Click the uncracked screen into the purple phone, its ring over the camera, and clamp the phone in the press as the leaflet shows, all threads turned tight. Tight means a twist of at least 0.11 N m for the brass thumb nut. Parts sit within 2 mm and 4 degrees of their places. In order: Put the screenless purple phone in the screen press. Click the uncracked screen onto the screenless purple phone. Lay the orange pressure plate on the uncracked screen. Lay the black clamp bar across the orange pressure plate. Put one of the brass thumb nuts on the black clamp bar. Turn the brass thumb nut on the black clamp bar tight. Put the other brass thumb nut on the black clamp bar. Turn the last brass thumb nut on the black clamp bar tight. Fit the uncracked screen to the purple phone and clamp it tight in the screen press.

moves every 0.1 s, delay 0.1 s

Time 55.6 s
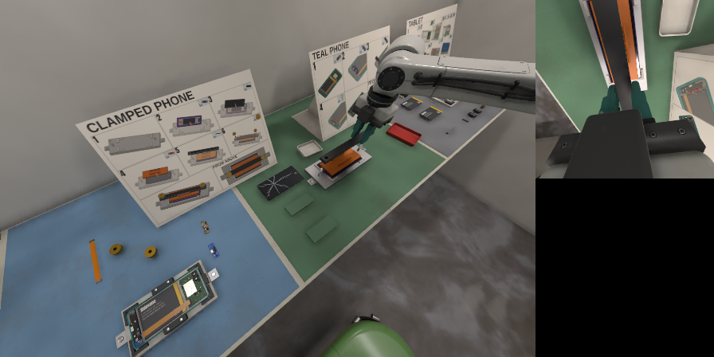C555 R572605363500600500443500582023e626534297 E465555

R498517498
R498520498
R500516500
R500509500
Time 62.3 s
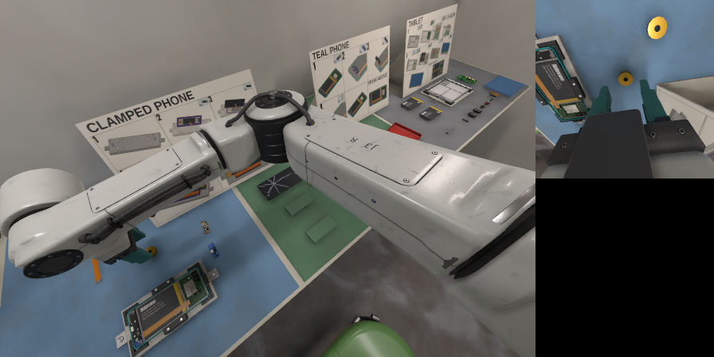C555 R423618282501600500443500582048e503551312 E465555

hold
hold
R501500500
hold
hold
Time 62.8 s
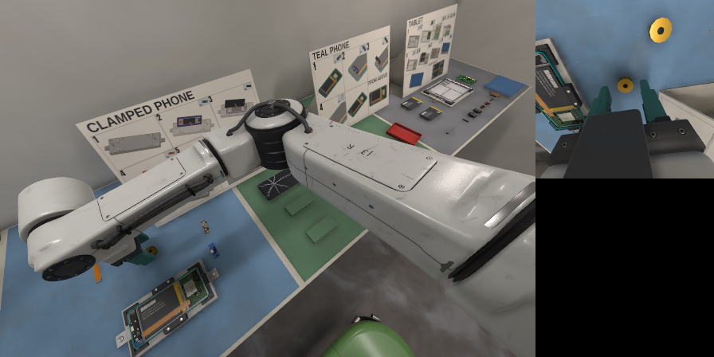C555 R423621282500600500443500582048e503554311 E465555

R500508501
R500515501
R500516500e501506498
R500512500e501503499
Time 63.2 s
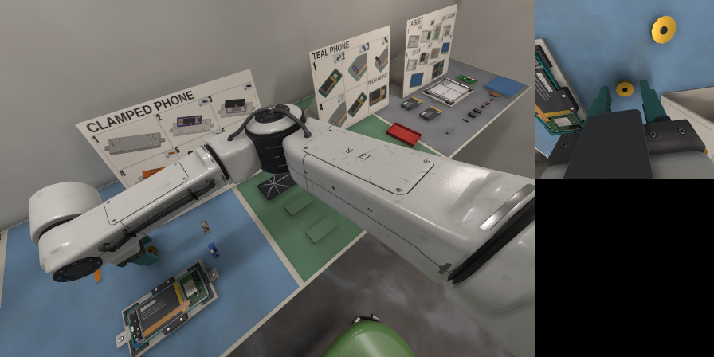C555 R423625282500600500443500582048e503555311 E465555

R500506500
hold
hold
hold
R500500500499500500460
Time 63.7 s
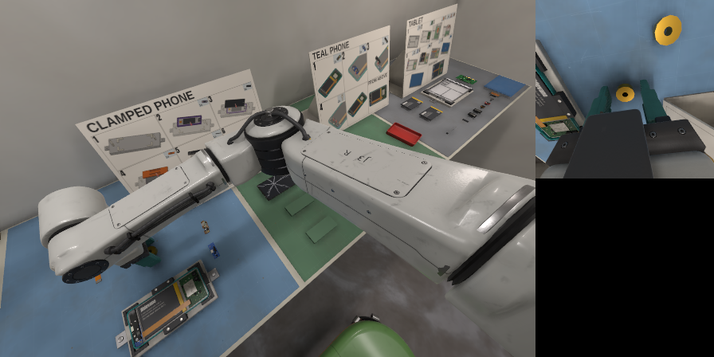C555 R423628282500600500443500582048e503556310 E465555

R500500500499500500460
R501500500500500500460
hold
R500499500500500500461
